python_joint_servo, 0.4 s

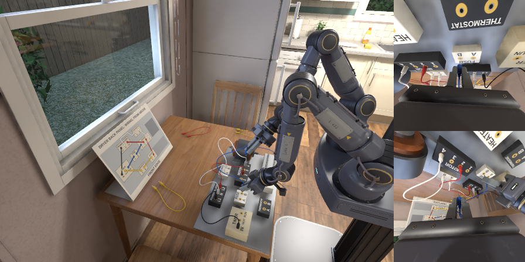R joints -30 48 -5 118 11 -16 -30, 471 47 182, 50 41 -76, -64 77 -1, 10. L joints -15 60 -27 127 -14 -42 3, 455 175 71, 59 -13 -79, 21 98 0, 10. Torso joints 574. Base. Camera 415 902 837, 28 -78 -56, -94 -35 2
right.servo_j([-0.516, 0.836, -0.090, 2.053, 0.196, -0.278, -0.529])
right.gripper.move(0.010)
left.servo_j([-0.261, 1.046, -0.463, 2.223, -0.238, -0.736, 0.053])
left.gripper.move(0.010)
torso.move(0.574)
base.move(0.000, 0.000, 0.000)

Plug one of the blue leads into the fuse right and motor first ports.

right.gripper.move(0.000)
left.servo_j([-0.249, 1.081, -0.458, 2.207, -0.232, -0.756, 0.051])
left.gripper.move(0.000)
